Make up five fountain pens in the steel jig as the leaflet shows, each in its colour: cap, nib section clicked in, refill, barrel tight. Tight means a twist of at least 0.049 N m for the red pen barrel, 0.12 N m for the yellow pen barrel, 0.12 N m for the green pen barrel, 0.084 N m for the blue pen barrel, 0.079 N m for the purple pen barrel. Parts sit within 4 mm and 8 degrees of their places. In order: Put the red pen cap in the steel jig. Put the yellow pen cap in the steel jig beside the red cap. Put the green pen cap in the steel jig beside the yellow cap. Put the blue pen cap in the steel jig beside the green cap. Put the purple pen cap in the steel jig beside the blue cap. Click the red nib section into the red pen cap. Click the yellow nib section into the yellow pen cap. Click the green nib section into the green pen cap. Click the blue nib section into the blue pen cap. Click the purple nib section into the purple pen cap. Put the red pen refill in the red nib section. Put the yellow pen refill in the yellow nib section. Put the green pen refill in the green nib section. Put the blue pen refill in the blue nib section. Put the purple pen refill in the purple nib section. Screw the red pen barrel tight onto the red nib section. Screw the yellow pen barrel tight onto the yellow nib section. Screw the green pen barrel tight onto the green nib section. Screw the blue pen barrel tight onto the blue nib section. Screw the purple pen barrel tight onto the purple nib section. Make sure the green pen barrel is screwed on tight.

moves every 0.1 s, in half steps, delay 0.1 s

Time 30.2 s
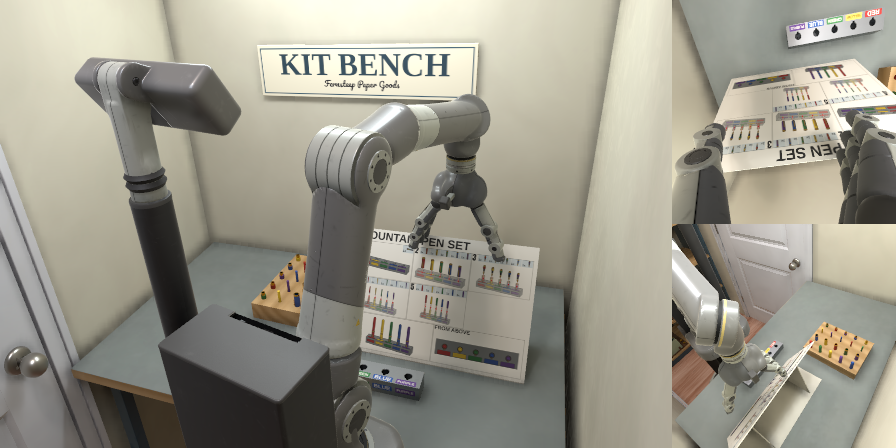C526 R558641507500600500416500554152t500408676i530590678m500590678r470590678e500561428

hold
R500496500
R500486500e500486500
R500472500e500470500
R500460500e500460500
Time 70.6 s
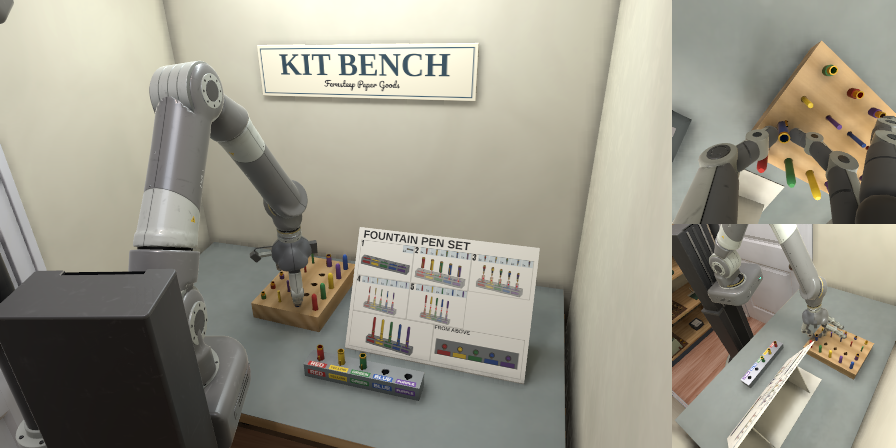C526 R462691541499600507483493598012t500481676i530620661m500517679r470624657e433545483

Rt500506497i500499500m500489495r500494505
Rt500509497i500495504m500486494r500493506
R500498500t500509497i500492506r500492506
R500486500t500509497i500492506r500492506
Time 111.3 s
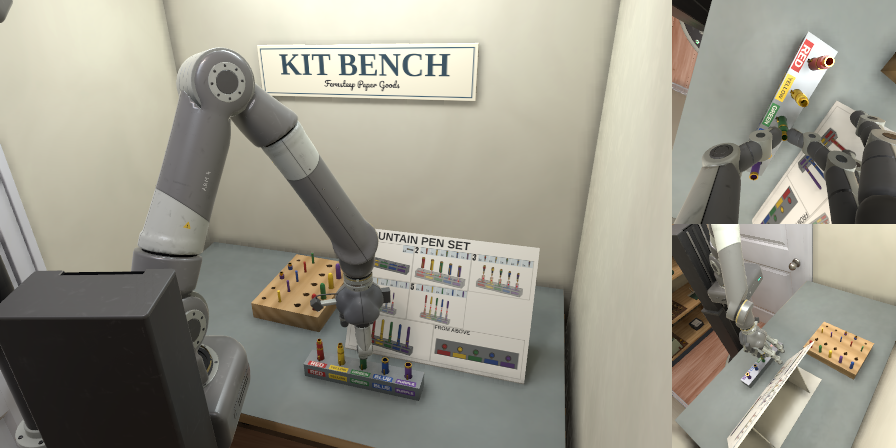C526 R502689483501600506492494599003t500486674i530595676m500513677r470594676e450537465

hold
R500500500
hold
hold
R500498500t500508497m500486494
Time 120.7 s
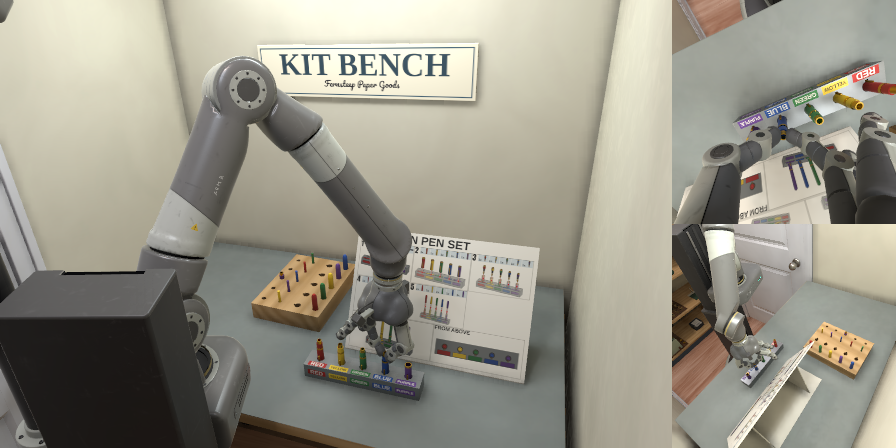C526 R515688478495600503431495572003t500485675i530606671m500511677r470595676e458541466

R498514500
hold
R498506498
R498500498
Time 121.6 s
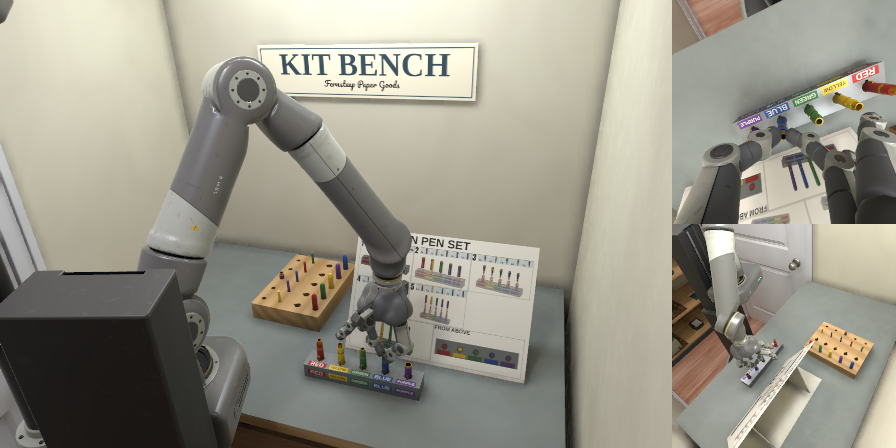C526 R514688478495600503431495572004t500484675i530605672m500512677r470595676e458541466

Rt500498500m500502500
R500498500t500497500m500503500
R500494500t500496500m500503500
R500482500t500490500i500510494m500510500r500514493
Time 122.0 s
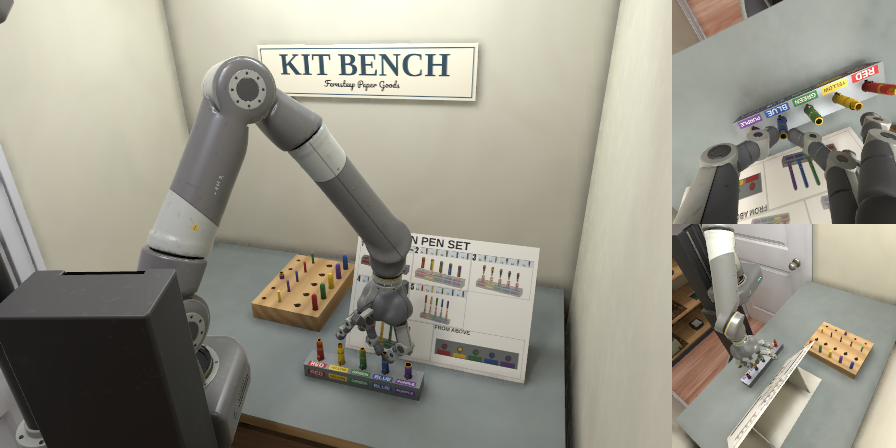C526 R514688478495600502431495572009t500482675i530606672m500514678r470595676e458541466

R498470500t500493500i500514490r500517491
R485462509t500495500i500513491r500517490
R464462523i500509492r500516489
R436474546i500506495r500513490
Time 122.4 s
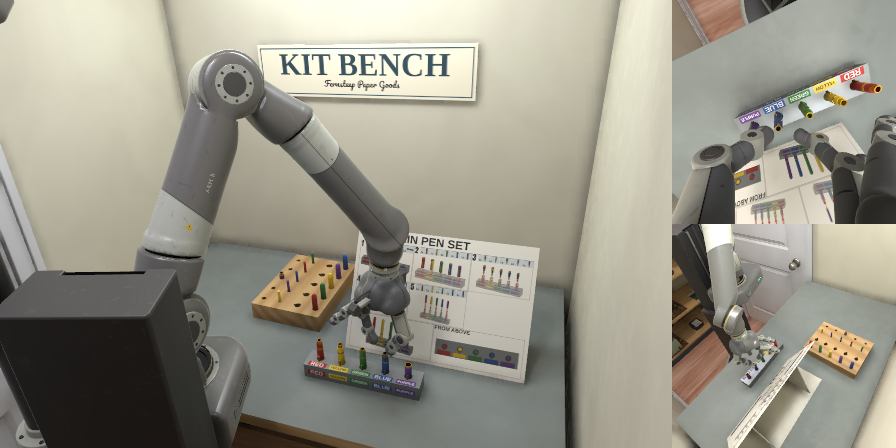C526 R512681480495600503431495572026t500474675i530619662m500524678r470613666e454538463

R415488566498506500500m500501500r500509493
R405498580500528500500e437492515
R403504587500550500500i500503497r500502498
R407506586500562500500
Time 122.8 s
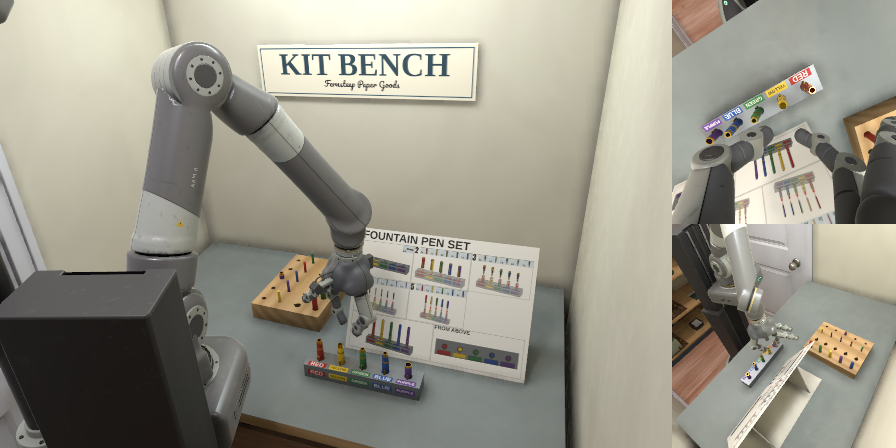C526 R493679495496600503442495582028t500474675i530623659m500525678r470624657e441534463

R415506588502570502500i500503497
R423506589502574502500
R431504588502576500500
R435504590502578500500e428524544
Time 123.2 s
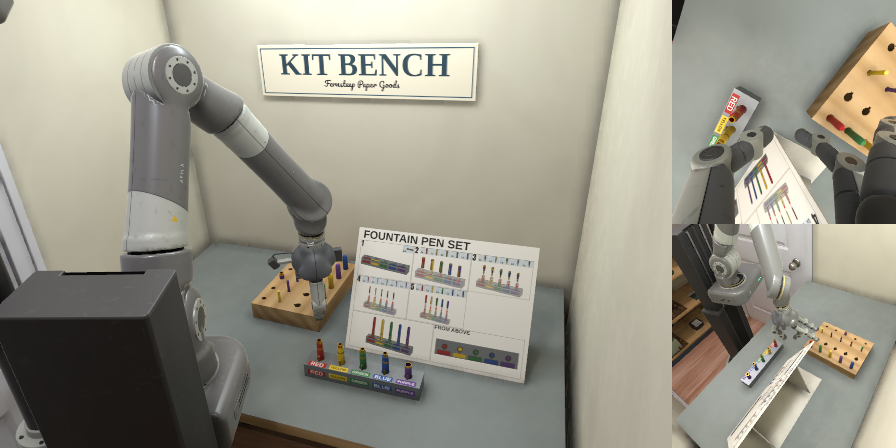C526 R475680514499600505493495600028t500474675i530622659m500525678r470624657e428536470

R440506594502580500500e420534551
R442506599502584500500e416544553
R445506605502584500500e413556558
R448506613502584498500e411570560
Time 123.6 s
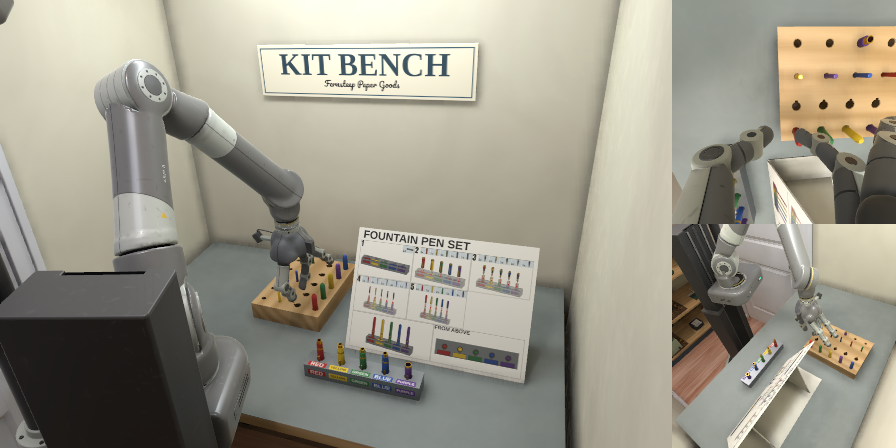C526 R462681536503600505554495584028t500474675i530622659m500525678r470624657e410544481

R450506621502582498500e419582561
R456508622502576500500
R466510613502564500500
R474512599502550500500
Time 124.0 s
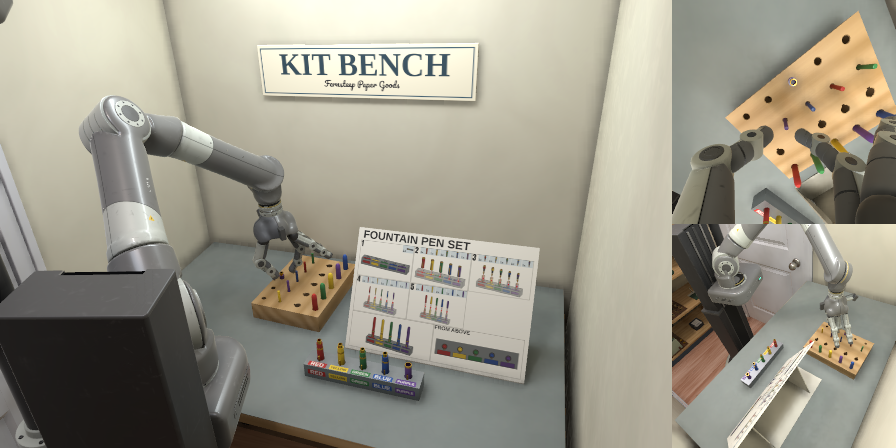C526 R452683562506600502592494539028t500474675i530622659m500525678r470624657e392561495

R484512570502532500500
R493510541502518500500
R499506516
hold
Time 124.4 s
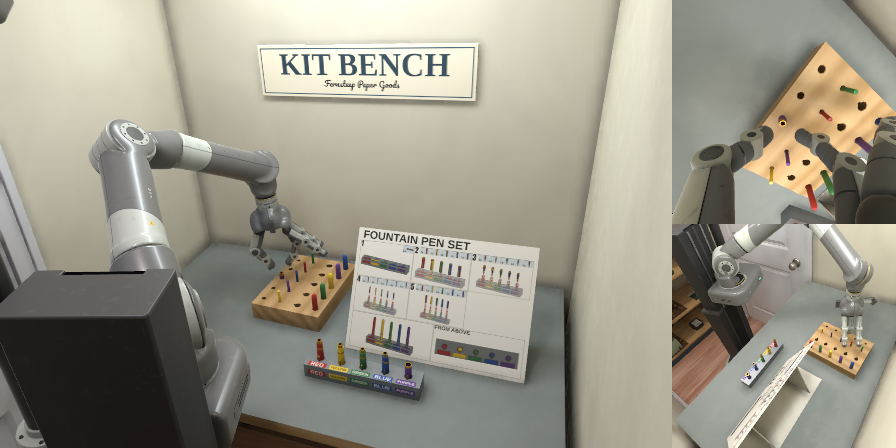C526 R448685575507600500598493517028t500474675i530622659m500525678r470624657e389575503

hold
R502498500
R502502500t500503500i500502498m500496500
R502512500t500504500
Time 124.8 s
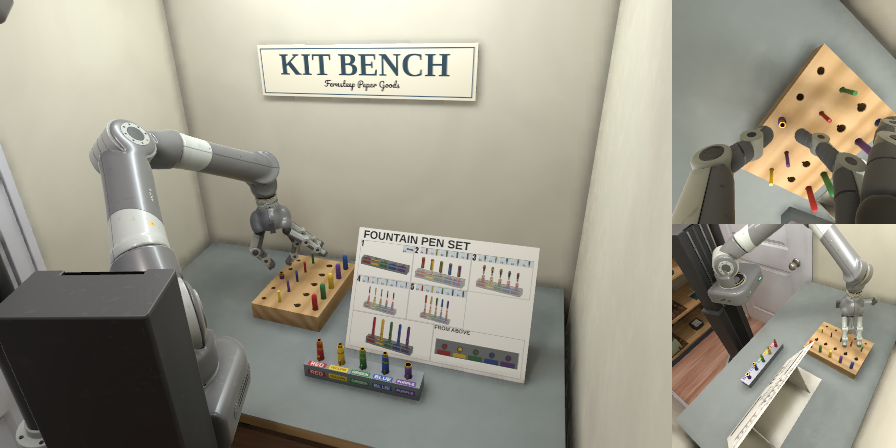C526 R448685575507600501598493518028t500474675i530622659m500525678r470624657e389575503

R500526500m500495500
R500534500t500504500i500503497m500495500
R500534500t500504500m500495500
R500524500m500495500
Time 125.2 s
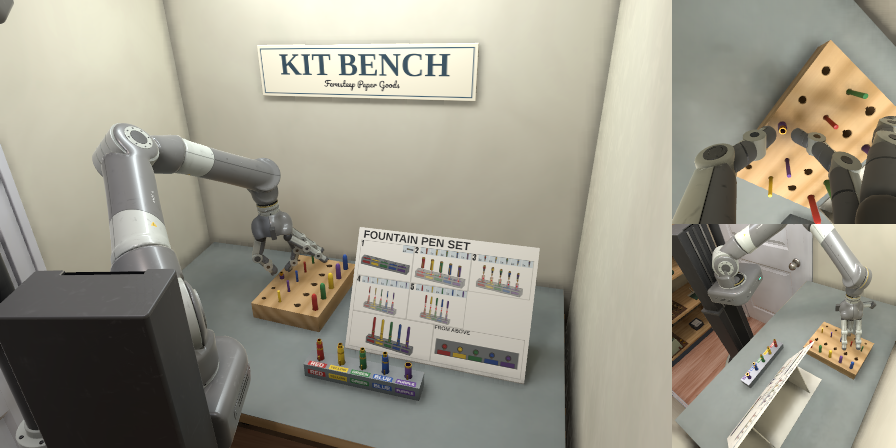C526 R448690575507600501598493518019t500477675i530621660m500520678r470624657e390577505

R500514498t500504500m500495500
R500506498m500495500
R500502500t500504500m500495500
Rt500499500m500499499e494506501
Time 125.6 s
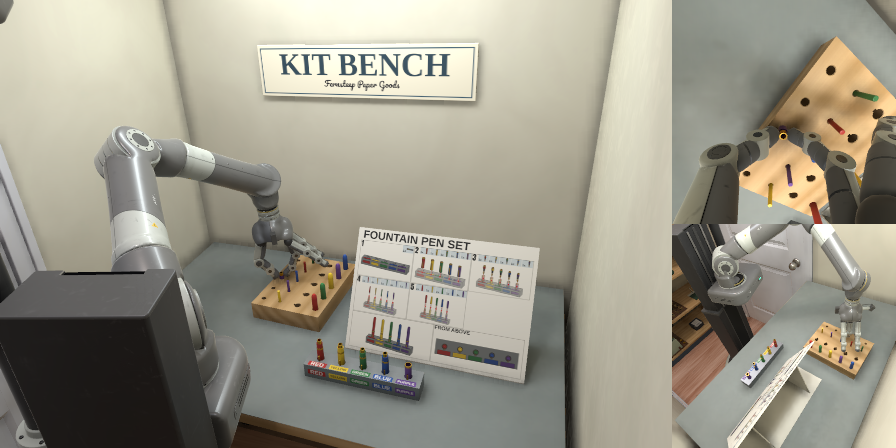C526 R448694575507600501598493518009t500482675i530621660m500514678r470624657e390579506

Rt500503499i500502498m500494497r500498502
Rt500506497i500499501m500489495r500493506
R500498500t500509497i500495504m500487495r500493506
R500486500t500508497i500493506r500492506
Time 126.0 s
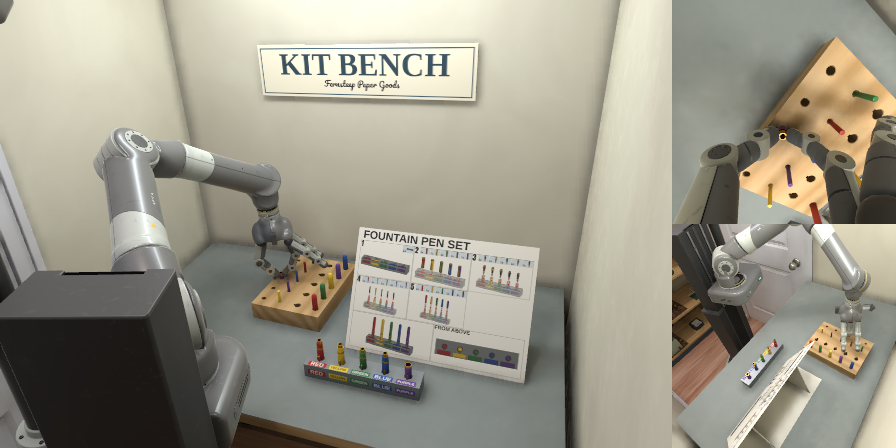C526 R448694575507600501598493518006t500482675i530619662m500512677r470620661e389580506

R500470500t500508497i500492506m500488495r500492506
R500452500i500493505r500492506
R500438496r500492505
R498430478500492500500i500499501r500492505
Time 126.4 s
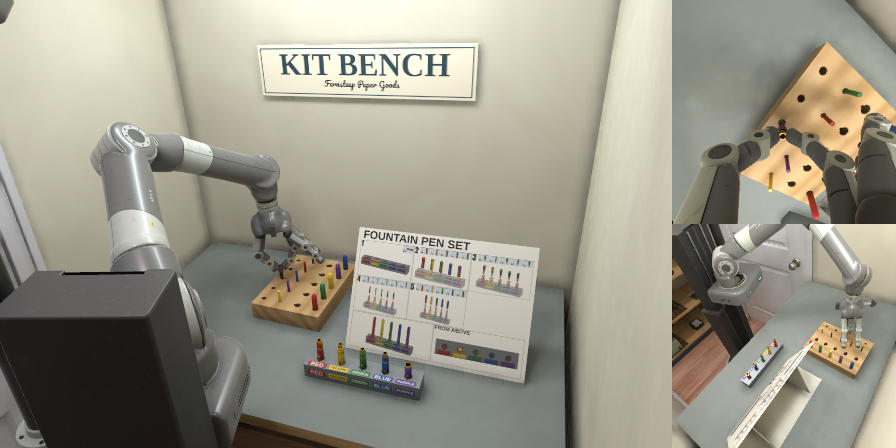C526 R448686575507600501598493518005t500483675i530608670m500512677r470611668e389576504

R496434452500484500500r500492505
R493446418500478500500r500492505
R494460388498474500500e487418423
R499476374498470500500
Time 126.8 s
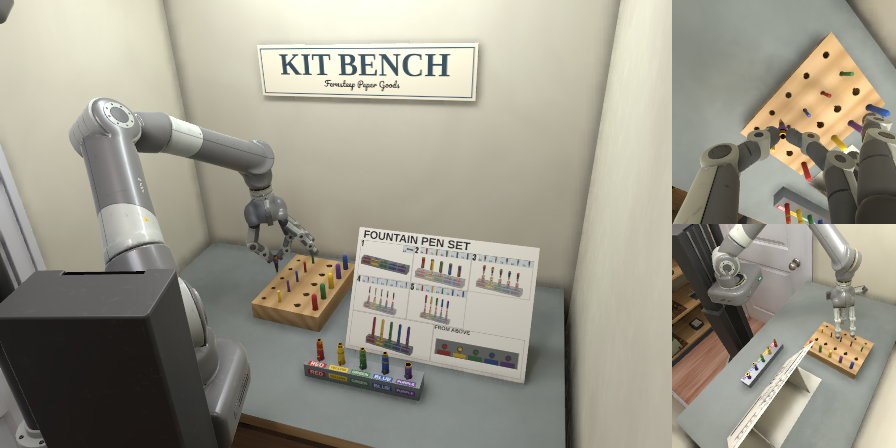C526 R447674565507600503596493528005t500483675i530608670m500512677r470602673e388562493

R505488369498466500500
R515496368498462500500
R525496369496458498500
R537496374496454498500
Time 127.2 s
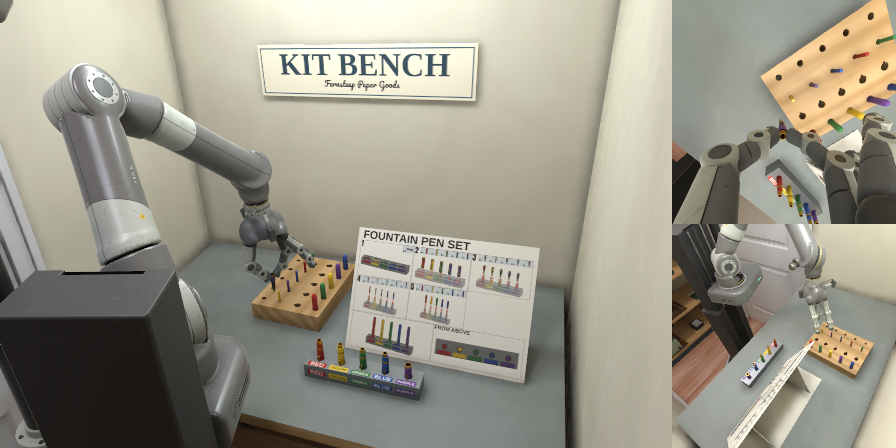C526 R449670537506600505585492552005t500483675i530608670m500512677r470599675e392543474

R548496377498450500500e573446419
R562496382498448500500e582454423
R573496389498450498500
R582496403498452498500
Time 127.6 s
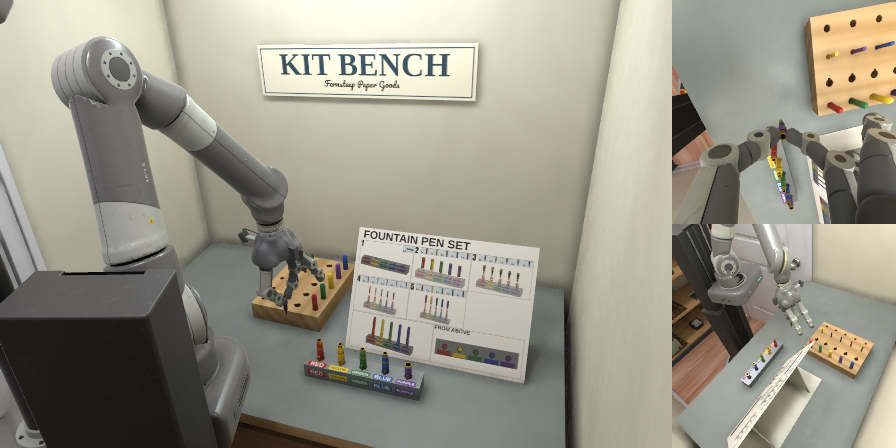C526 R461669507504600507556492582005t500483675i530608670m500512677r470599675e408530455

R587496414496452498500
R586496430496458498500
R584496447498466498500
R582496453498468498500
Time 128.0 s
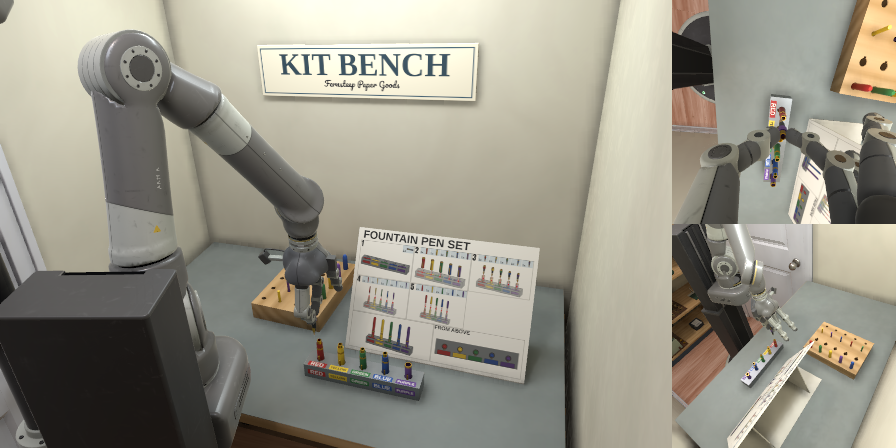C526 R476669491501600508528492596005t500483675i530608670m500512677r470599675e423526445

R585498457498470498500e519514553
R587498462498474498500e518522573
R592498468498474498500e527530580
R602502469498472498500e542542591
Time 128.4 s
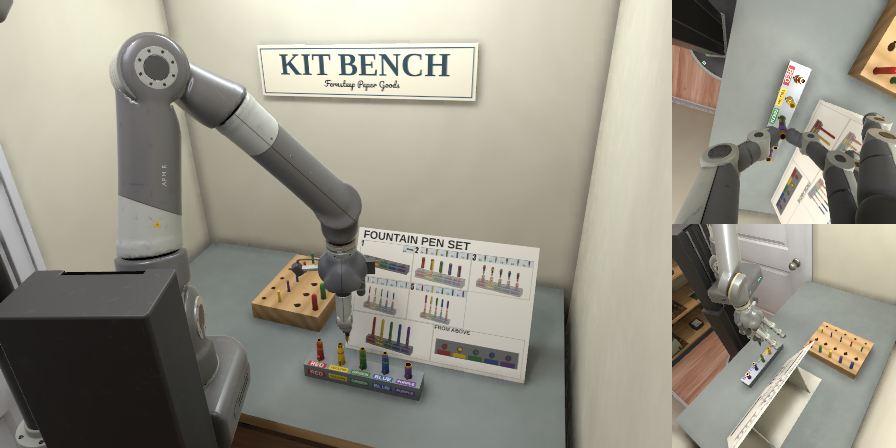C526 R497668480500600507503493600005t500483675i530608670m500512677r470599675e428529455

R612506470500474498500e560554595
R606518477500476500500e575554574
R593528482500480498500e582546543
R563530487500486498500e565528514
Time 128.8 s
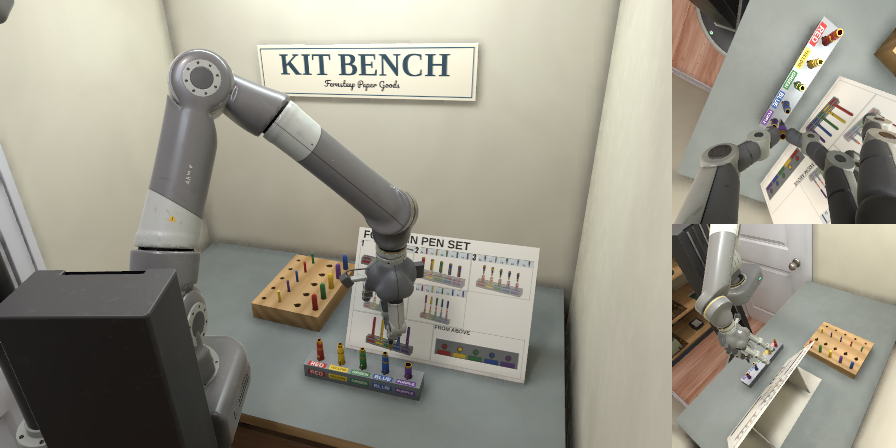C526 R520671475498600506484493598005t500483675i530608670m500512677r470599675e441540473

R530528493502490498500e542516502
R508518499e518508500
R500506502e504502498
R500500500500500498500
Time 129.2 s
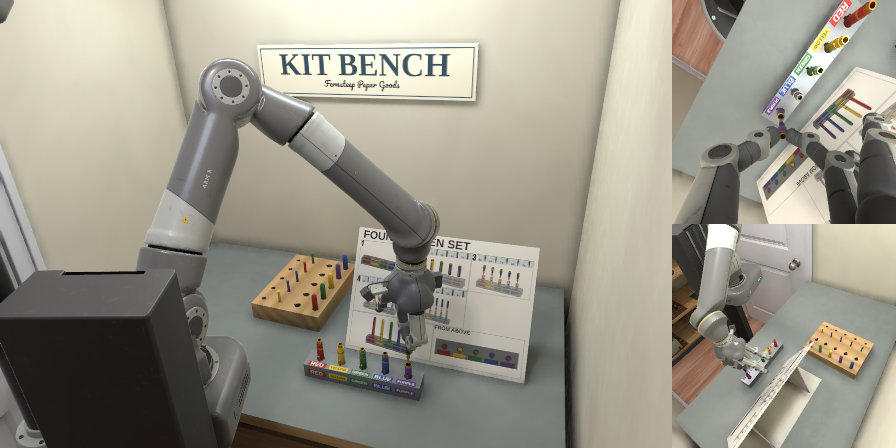C526 R527676473498600507478493597005t500483675i530608670m500512677r470599675e452545476

hold
Rt500509497m500487495
R498504502498512500500t500515494i500501499m500478490r500501499
R500512500498528502500t500517492m500475487r500500499
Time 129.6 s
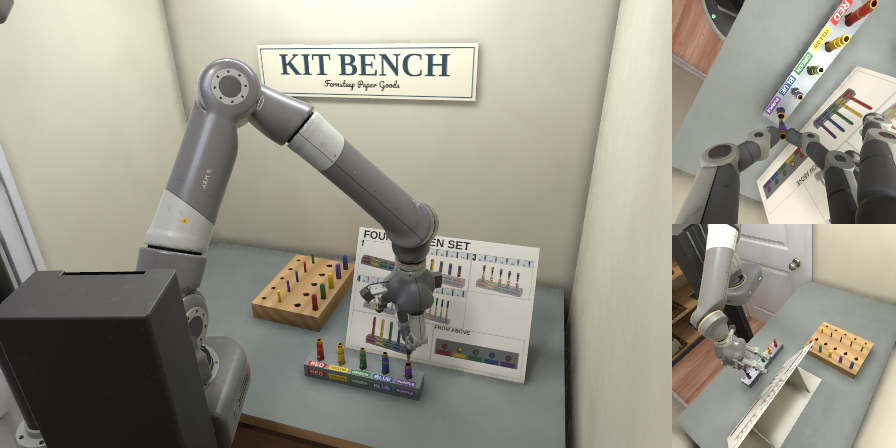C526 R527676473499600507478493597005t500483675i530608670m500511677r470599675e451544476

R500518500498524500500t500517492i500499501m500474487r500499500
R500520498i500496502r500497501
R498524500r500496502
R500530500
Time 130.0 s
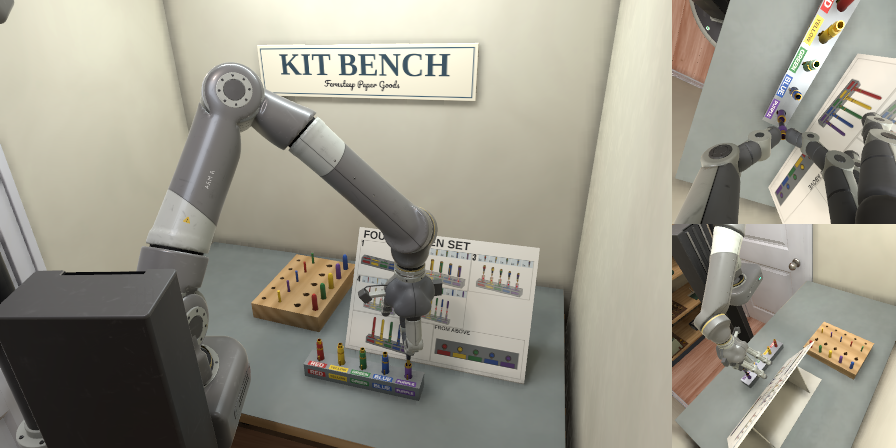C526 R527680473499600505492495600003t500484674i530606672m500511677r470597675e452547479

R502534500i500496502
R500532500i500495503
R500526500500500500500e513516513
R500520500e509514511
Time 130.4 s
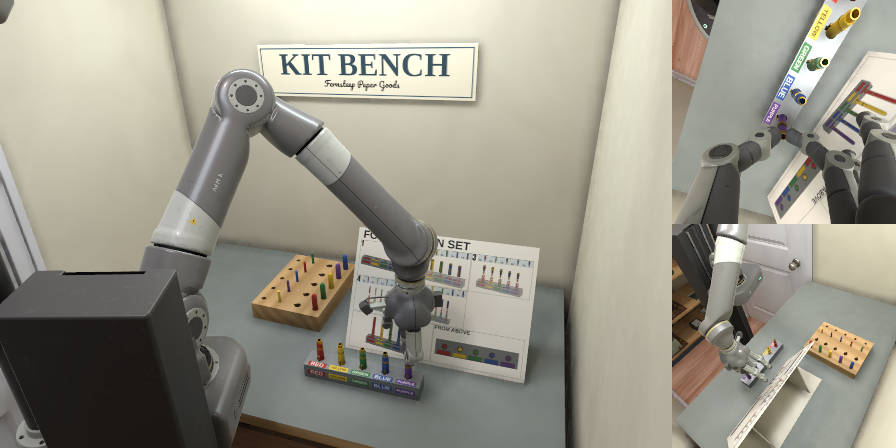C526 R527687473499600505492495600003t500484674i530601674m500511677r470595676e456550481

R500514500e508508505
R498514498e506506503
hold
hold
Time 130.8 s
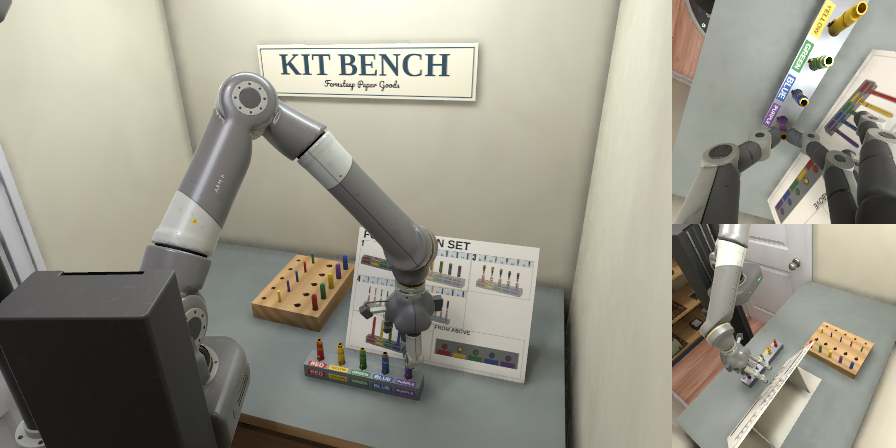C526 R527689473499600506492494600003t500485674i530599675m500511677r470595676e457552483

R498506500
R498500500
R500500500
hold
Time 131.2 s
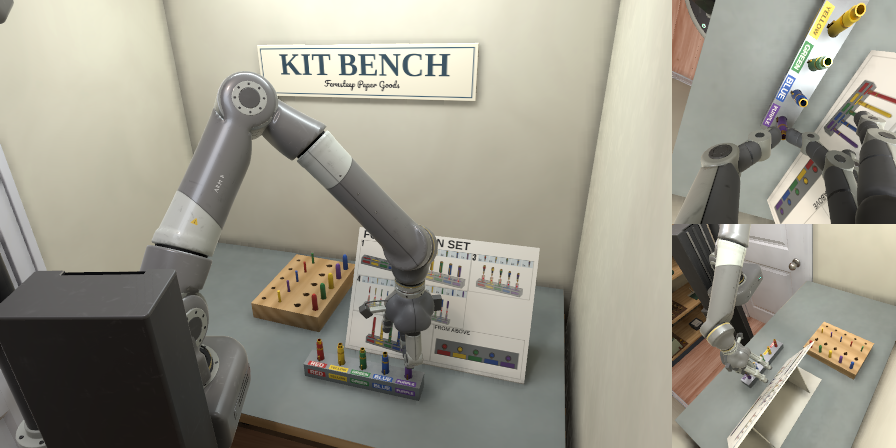C526 R527689473499600505492494600003t500485674i530599675m500511677r470595676e457552482

hold
R500500500t500514495m500477489
R500498500t500506498m500490496
Rt500500499m500501500
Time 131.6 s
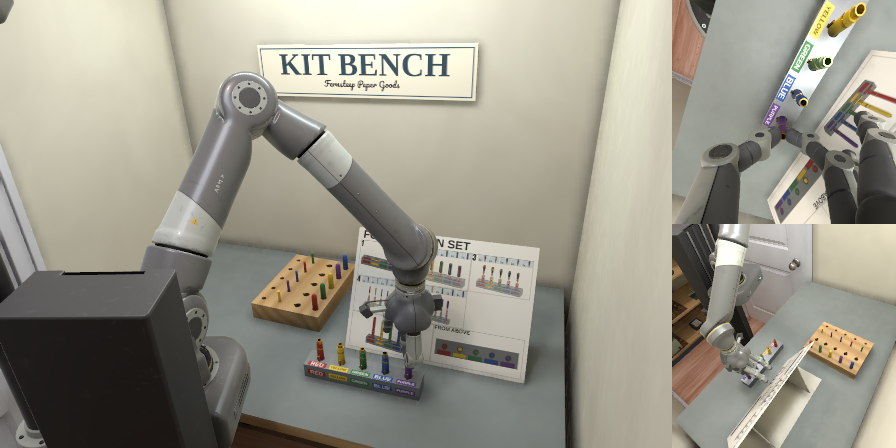C526 R527689473499600505492495600003t500484674i530599675m500511677r470595676e457552482

Rt500499499m500502500
R500498500t500497500m500503500
R500494500t500496500m500503500
R500482500t500492501i500510494m500509500r500512494
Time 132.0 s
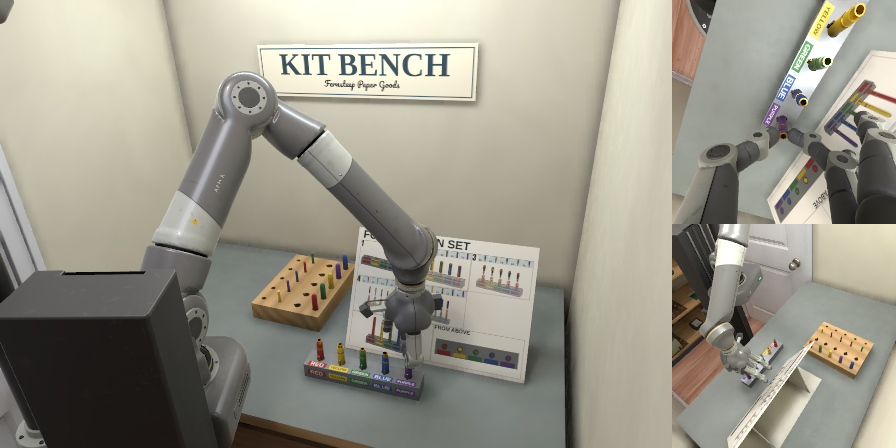C526 R527688473499600505492495600010t500482675i530599675m500515678r470595676e457552482

R496470500t500494501i500515491m500508500r500517491
R480464502i500515490r500520487
R458466502i500511492r500515490
R424474509r500513490e436462479
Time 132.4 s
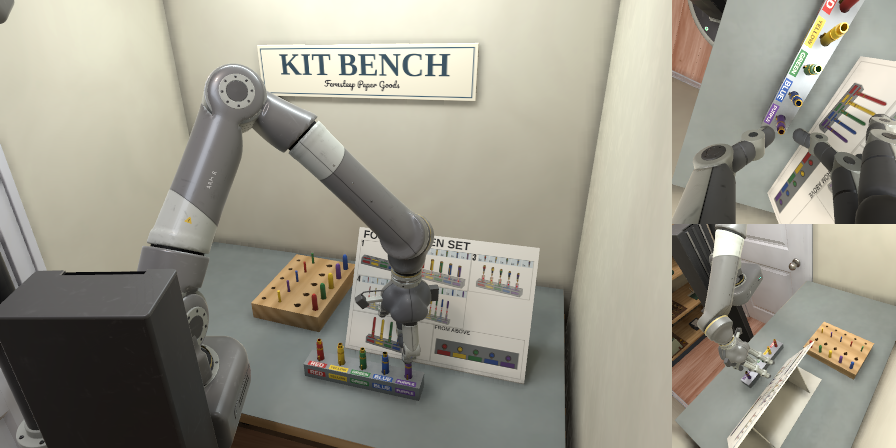C526 R524682474499600506492494600023t500476675i530614666m500523678r470613666e452548480

R397484515i500507494e420460475
R382492524r500504496e416458461
R376498531e432452436
R377502543500498502500i500505496r500504496e453454420
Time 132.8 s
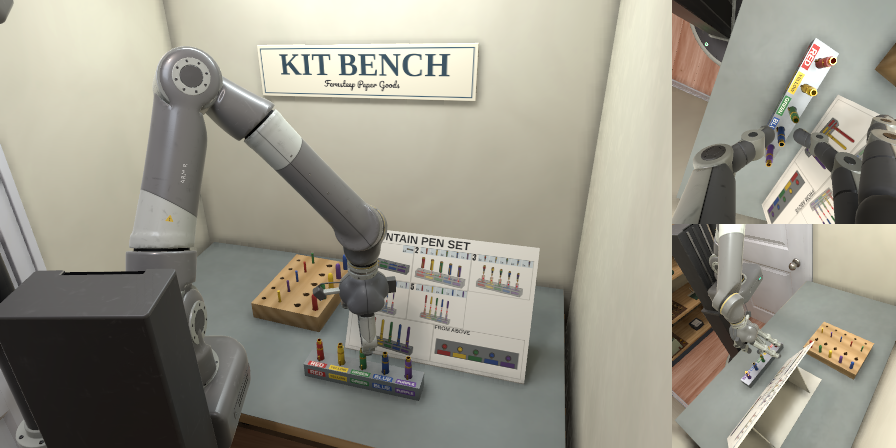C526 R501678478500600506492494600024t500475676i530616664m500523678r470621660e436538473

R382502554r500503497e466464427
R390502572i500505496e464482459
R399504587i500505495e457496496
R414506600i500504496r500503497e456510526
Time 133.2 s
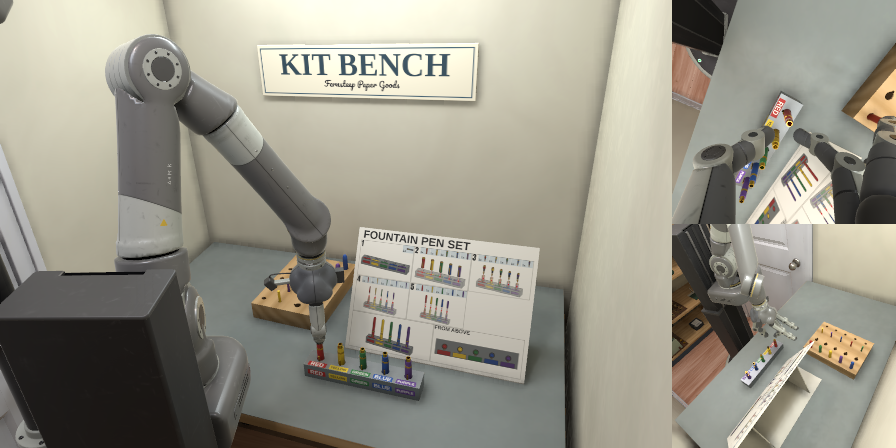C526 R476679491499600506491494599024t500475676i530621660m500523678r470620661e426531458

R431504612502498502500i500504496e456518544
R450504623i500503497r500503497
R465504629r500503497
R479504632r500503497
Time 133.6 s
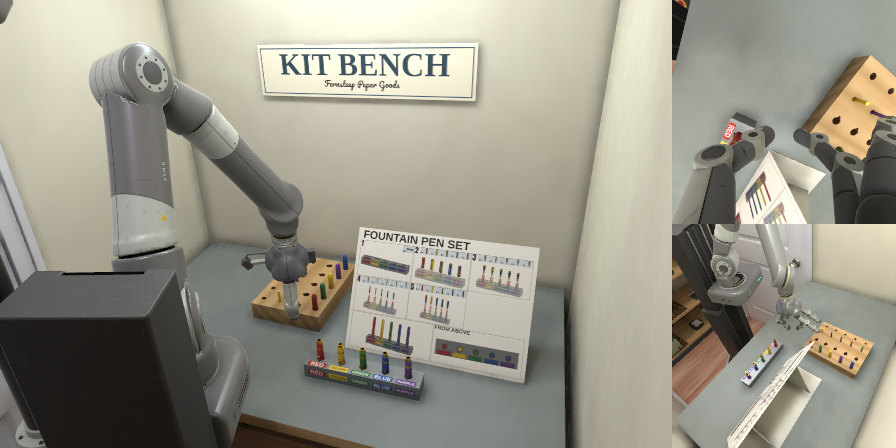C526 R462680516499600506490494599024t500475676i530620661m500523678r470618662e416535467

R492504635i500503497r500507494
R502504634502498500500i500503497
R510504634i500503497r500508493e492560575
R516504635i500507494r500503497e500566574
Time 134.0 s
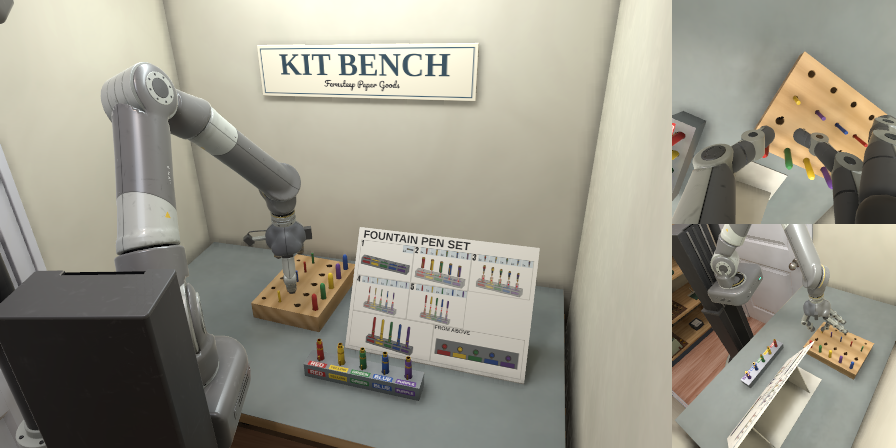C526 R459681546500600505489495599024t500475676i530618663m500523678r470623658e411545484

R522506635504500502500e512570571
R525508622i500507493
R523508606i500503497
R519508577504500500500i500502498
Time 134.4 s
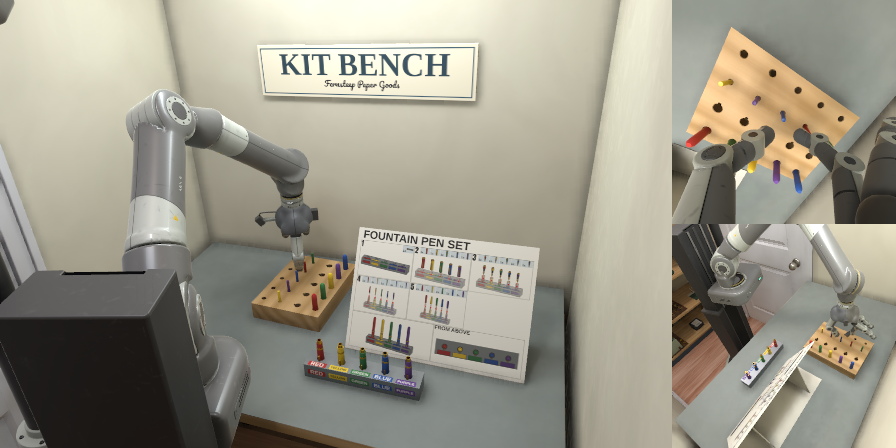C526 R462682570499600505489495599024t500475676i530624658m500523678r470625657e412561500

R514510547i500503498
R510506521i500504496
Ri500502498
R502500502
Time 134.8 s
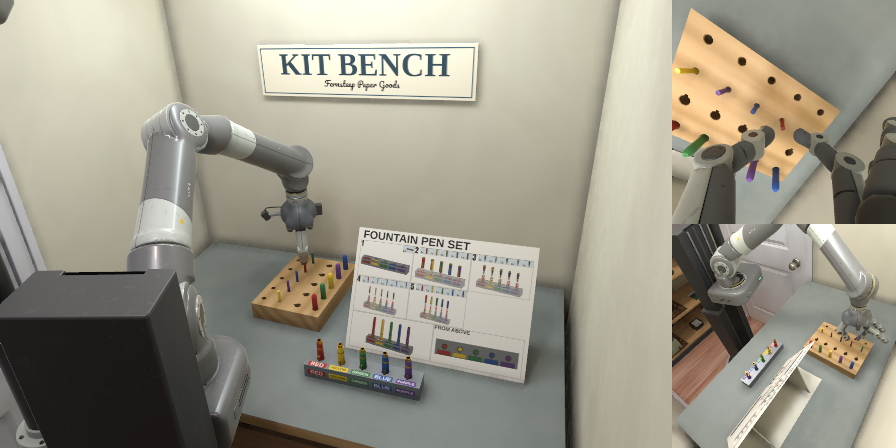C526 R465684582499600506489494599024t500475676i530624657m500523678r470625657e416569506

R502500500
hold
hold
hold
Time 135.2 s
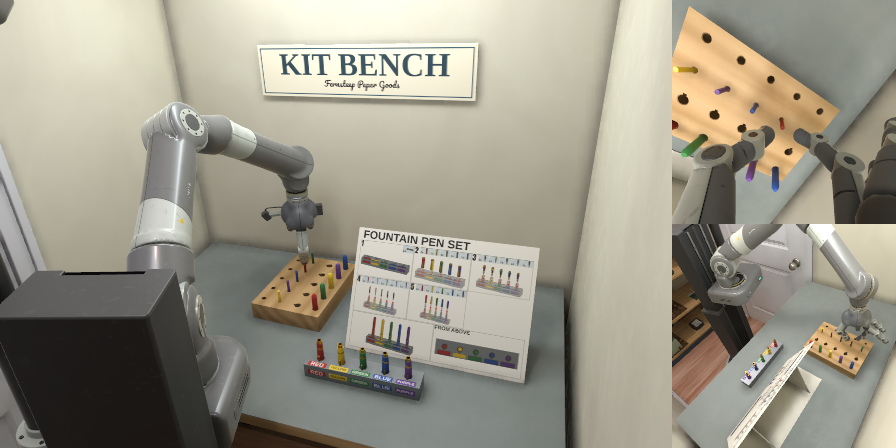C526 R465684582499600507489493599024t500475676i530625657m500523678r470625657e416569506

hold
R502500500
hold
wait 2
R500512500t500504500m500496500
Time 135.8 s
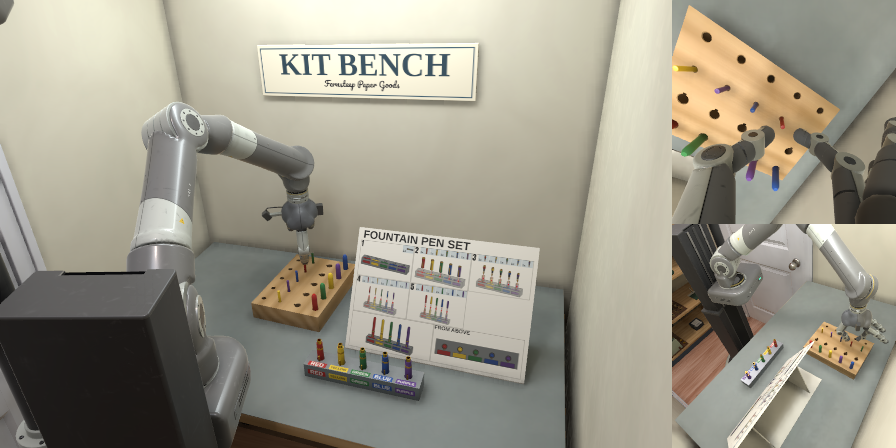C526 R465684582499600507489493599024t500475676i530625657m500523678r470625657e416569506

R500524500
R500532500t500504500m500496500
R500532500t500504500m500496500
R500524500t500504500m500496500
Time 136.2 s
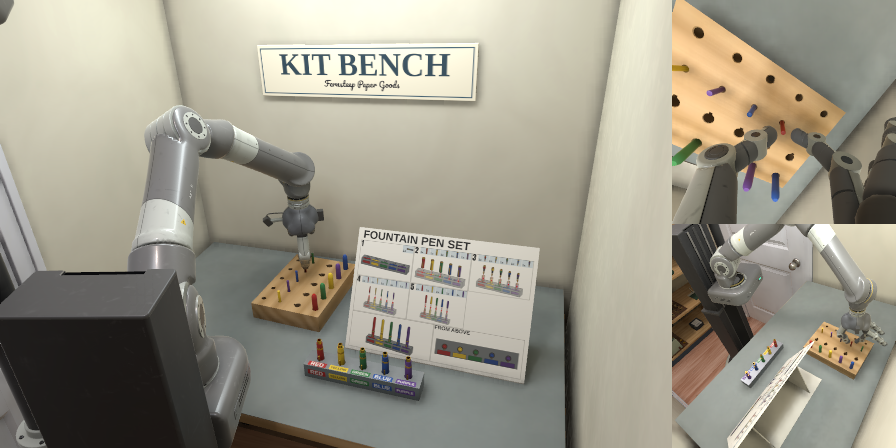C526 R465689582499600507489493599016t500479675i530625657m500519678r470625657e417571507

R500514500t500504500m500496500
Rt500504500m500496500
Rt500504500m500496500
Rt500504500m500496500
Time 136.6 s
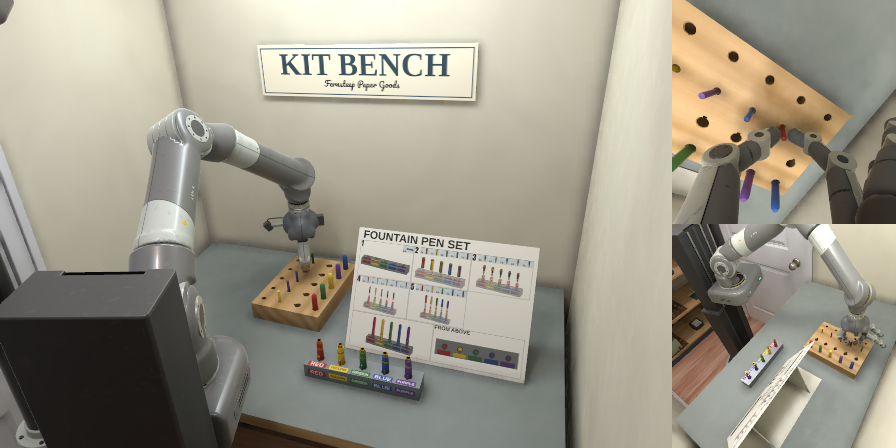C526 R465692582499600507489493599007t500484675i530625657m500514678r470625657e417573508

Rt500504500m500496500
Rt500501500i500499501m500498499r500499501
R500498500t500503498i500496504m500493496r500496504
R500488500t500506497i500493506m500488495r500493506
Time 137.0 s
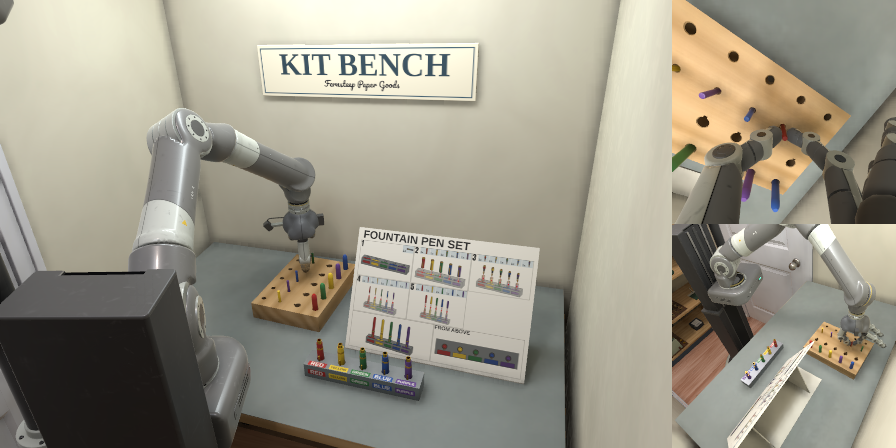C526 R465692582499600507489493599004t500485676i530625657m500513678r470625657e417572508

R500472500t500507497i500493506m500488495r500493506e491490493
R500452496t500508497i500492506r500492506e489478487
R499438490i500492506r500492506
R507432461i500492506r500492506
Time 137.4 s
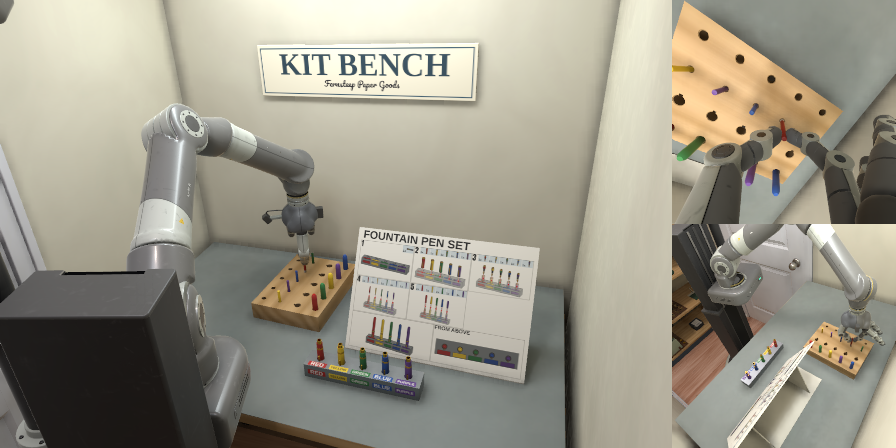C526 R465684582499600507489493599002t500486675i530616665m500511677r470616665e416570506

R512438429i500492505r500492505
R514454402i500492505r500492505
R516472384i500494504r500493504
R517484376i500493504r500493504e500438434
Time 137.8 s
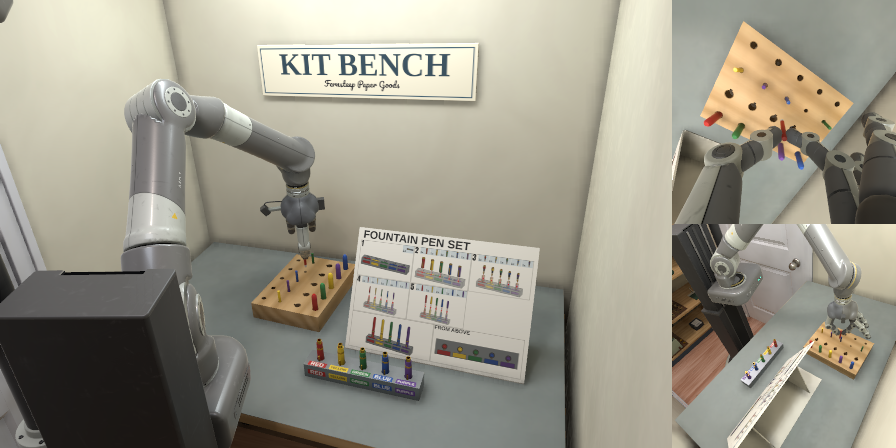C526 R468673565499600508489492599002t500486675i530606671m500511677r470606671e415555495

R517488376i500496502e502444434
R517490374e508448431
R519492374i500498501r500497501
R519492374
